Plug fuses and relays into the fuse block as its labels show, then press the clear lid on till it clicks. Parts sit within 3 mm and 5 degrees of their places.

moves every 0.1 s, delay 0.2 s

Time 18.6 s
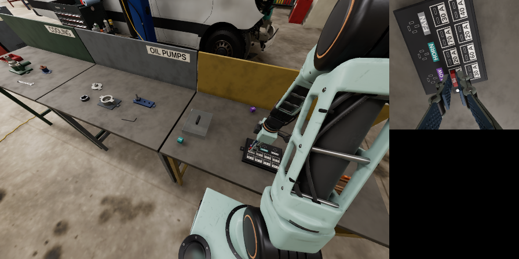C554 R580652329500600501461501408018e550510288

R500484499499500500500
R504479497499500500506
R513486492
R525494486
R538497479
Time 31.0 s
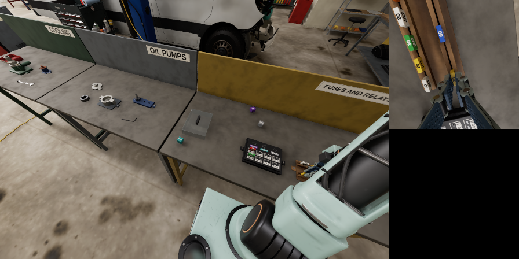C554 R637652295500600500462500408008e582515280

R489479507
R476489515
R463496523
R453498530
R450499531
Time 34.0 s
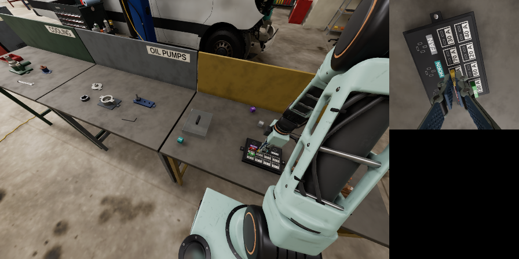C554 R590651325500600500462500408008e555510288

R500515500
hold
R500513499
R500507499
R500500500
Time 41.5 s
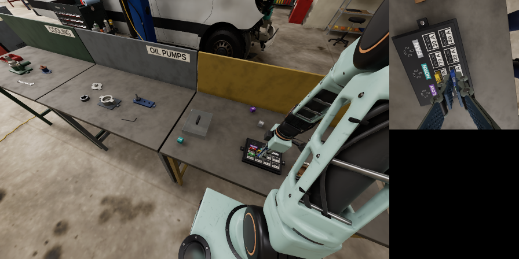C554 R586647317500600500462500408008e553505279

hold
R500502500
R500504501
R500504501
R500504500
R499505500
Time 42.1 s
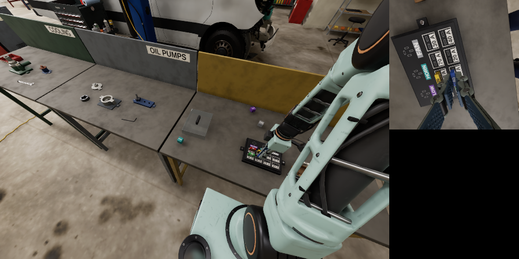C554 R586648317500600500462500408008e553506280

R499505500
R499506500
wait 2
R499502500
R499498500
R499497499
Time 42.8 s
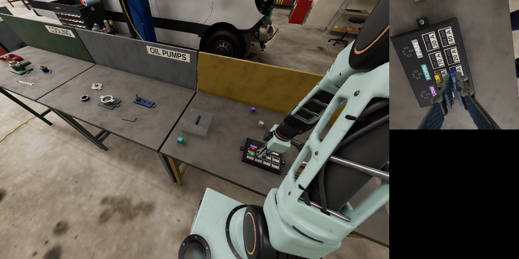C554 R586649317500600500462500408008e554506281

hold
R500502500
R500504500
R500505500
R500505500
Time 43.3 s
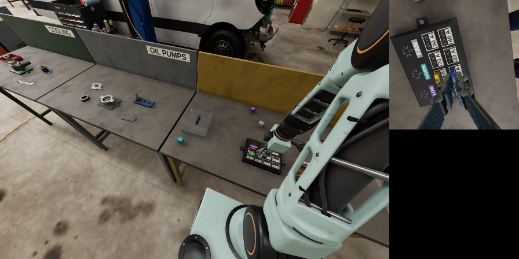C554 R586649317500600500462500408008e553506281

hold
R500503500
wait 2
R500506500
R500509500
R500511500
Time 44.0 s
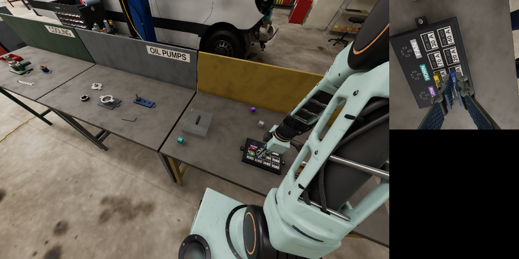C554 R586650317500600500462500408008e554507282

R500512500
R500515500
R500517500
R500515499
R500512499
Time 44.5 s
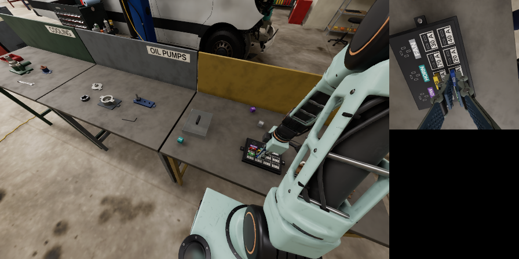C554 R586652317500600501462500408008e555508284

R500505500
R500499500
R500497500
hold
hold
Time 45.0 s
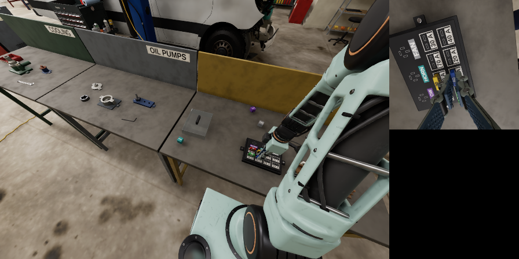C554 R586652317500600500462500408008e555507283

R500500500
hold
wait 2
R500500500500500500510
hold
hold
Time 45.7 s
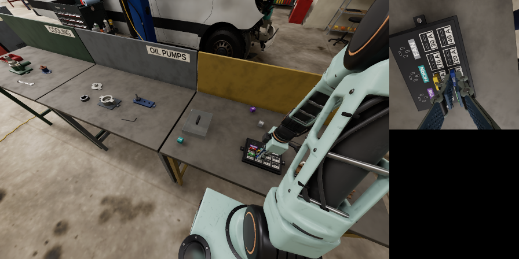C554 R586652317500600500462500408008e555508283

hold
R500495499
R500484499
R504478498500500499506
R513485495
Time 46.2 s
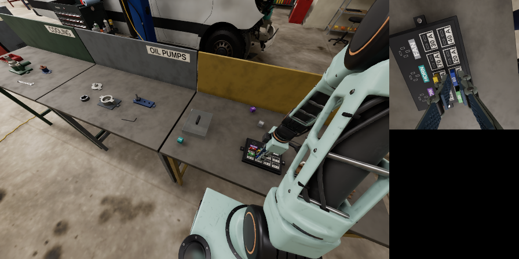C554 R586650316500600500462500408018e553506280

R525494490
R538498485
R548498480
R553499478
R553500478
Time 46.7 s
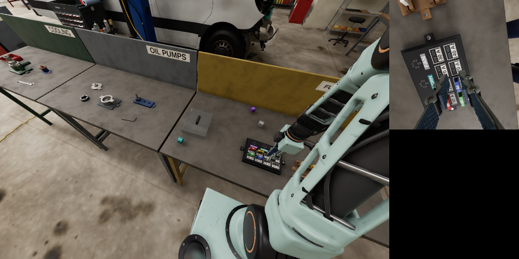C554 R597644312501600500462500408024e556505277

R553500478500500500500
R554500477
R556500476
R555500477
R554500478
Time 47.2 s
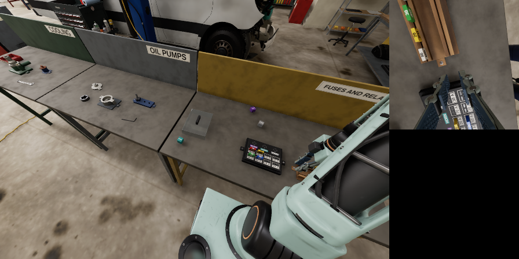C554 R626644300500600500462500408024e572509277

R554500478
R555501477
R553502478
R551502478
R545503481
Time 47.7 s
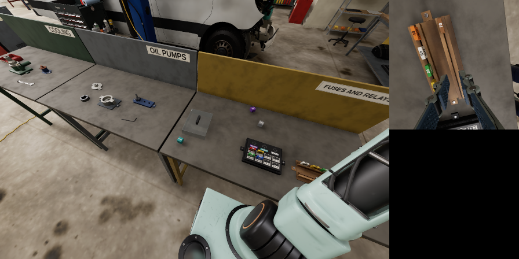C554 R656644287500600500462500408024e590518276

R535505486
R523508491
R510513496
R502516499
R500515501
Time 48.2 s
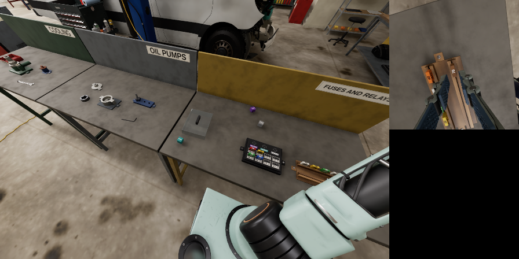C554 R679647277500600500462500408024e605530273

R500511501
R500507500
R500503500
R500501500
hold
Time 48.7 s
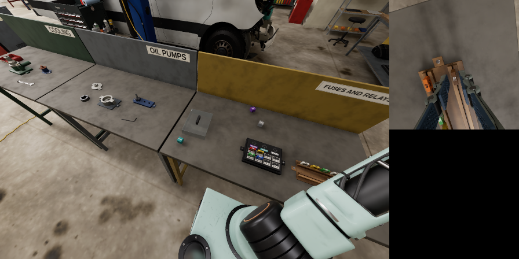C554 R679653278500600500462500408024e607533274

hold
R500500500
R499501499500500500476
hold
hold
hold
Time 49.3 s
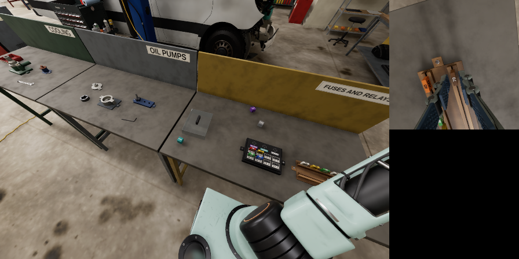C554 R679654277500600500462500408018e607533274

hold
hold
R500499500
R500493500
R500486500
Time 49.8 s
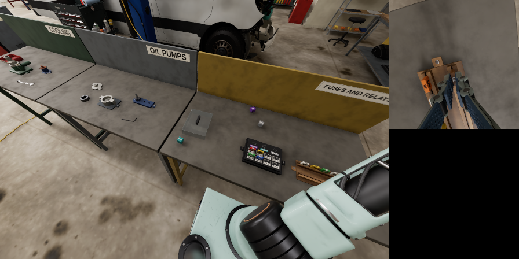C554 R679653277500600500462500408008e607533274

R500479500
R499476501
R490482506
R478491512
R466495519
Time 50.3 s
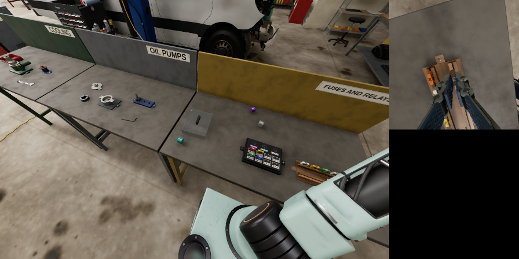C554 R677643278500600500462500408008e602527273

R456496524
R449498527
R447499529
R447500529
R447500529
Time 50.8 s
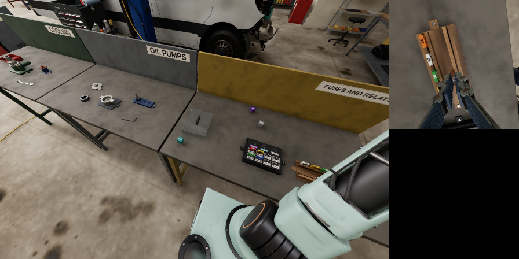C554 R656642290501600500462500408008e590518276

R447500529
R446500530
R447500529
R447501528
R449504527
